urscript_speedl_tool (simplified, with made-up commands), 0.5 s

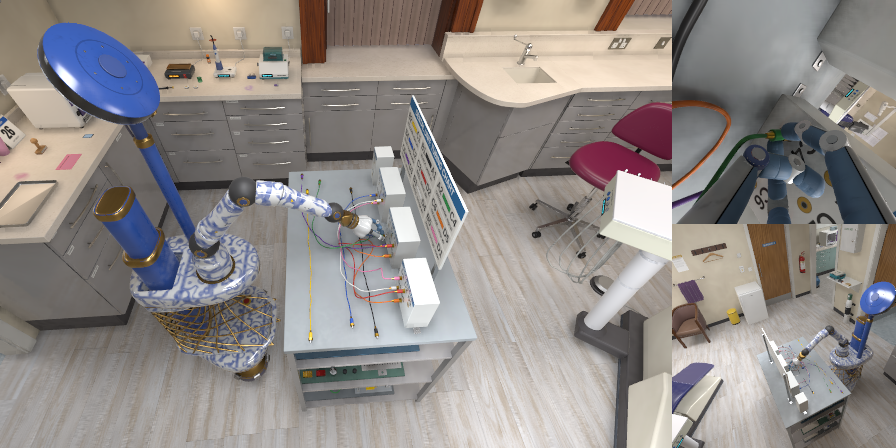R 203 1022 831, 79 61 8, 60 -80 8, 17, tips 0 28 102, 10 -1 144, -10 -5 143. Base. Camera 1968, 1 75 66, 100 -2 0

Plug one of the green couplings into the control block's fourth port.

speedl(in_tool([-0.002, 0.005, 0.001, 0.00, 0.03, -0.02]), a=5)
rq_move(250)
set_thumb([0.000, 0.000, 0.000])
set_index([0.000, 0.000, 0.000])
set_middle([0.000, 0.000, 0.000])
set_base([0.000, 0.000, 0.000])
